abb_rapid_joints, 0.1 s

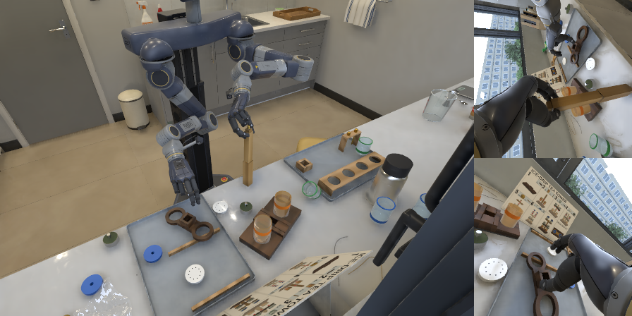R joints -58 29 106 120 13 -63 -47, 460 -359 119, 40 -12 -91, 87 -27 42, 72, tips 15 3 124, 24 90 126, 6 90 125, -10 40 66, -21 40 59. L joints 13 84 -83 111 39 -68 3, 455 -93 262, 71 7 -71, -9 100 0, 18, tips 13 -31 124, 24 -63 125, 5 -63 125, -10 -40 61, -20 -39 55. Torso joints 588. Base. Camera 1023 -638 800, -58 50 -64, 66 75 -1
T_ROB_R: MoveAbsJ [-58.2,29.4,106.4,119.9,13.5,-62.7,-47.2], vmax, fine, tool0;
T_ROB_R: g_MoveTo 72.2;
T_ROB_R: Set_thumb [15.4,2.8,124.4];
T_ROB_R: Set_index [23.9,90.3,125.7];
T_ROB_R: Set_middle [5.9,89.8,125.4];
T_ROB_R: Set_ring [-9.7,39.9,65.7];
T_ROB_R: Set_little [-21.0,39.6,59.1];
T_ROB_L: MoveAbsJ [13.4,83.7,-83.2,111.5,38.8,-68.2,3.1], vmax, fine, tool0;
T_ROB_L: g_MoveTo 17.8;
T_ROB_L: Set_thumb [13.1,-30.5,124.1];
T_ROB_L: Set_index [23.5,-63.5,124.9];
T_ROB_L: Set_middle [5.1,-63.2,125.1];
T_ROB_L: Set_ring [-9.6,-40.0,61.0];
T_ROB_L: Set_little [-20.5,-39.0,55.1];
Set_torso [587.9];
Set_base [0.0,0.0,0.0];

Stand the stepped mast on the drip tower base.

T_ROB_R: MoveAbsJ [-58.2,29.4,106.3,119.8,13.5,-62.7,-47.2], vmax, fine, tool0;
T_ROB_R: g_MoveTo 72.9;
T_ROB_R: Set_thumb [15.5,2.9,124.4];
T_ROB_R: Set_index [23.9,90.4,125.7];
T_ROB_R: Set_middle [5.8,90.0,125.4];
T_ROB_R: Set_ring [-9.7,39.8,65.6];
T_ROB_R: Set_little [-20.8,39.6,59.2];
T_ROB_L: MoveAbsJ [13.4,85.1,-83.2,111.3,40.2,-67.9,3.5], vmax, fine, tool0;
T_ROB_L: g_MoveTo 3.2;
T_ROB_L: Set_thumb [20.2,-64.5,109.1];
T_ROB_L: Set_index [21.6,-49.3,120.0];
T_ROB_L: Set_middle [5.0,-46.9,117.3];
T_ROB_L: Set_ring [-9.6,-40.0,58.9];
T_ROB_L: Set_little [-20.6,-39.0,53.8];
Set_base [0.2,-0.2,0.0];
